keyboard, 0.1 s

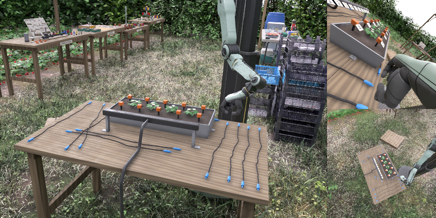R 430 686 1620, -5 100 2, -91 -5 41, 10, tips 22 36 129, 24 77 131, 8 52 90, -13 48 80. Base. Camera 1507, 1 38 93, 100 -3 0

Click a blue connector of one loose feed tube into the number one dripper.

> a2 f11 s5 q2
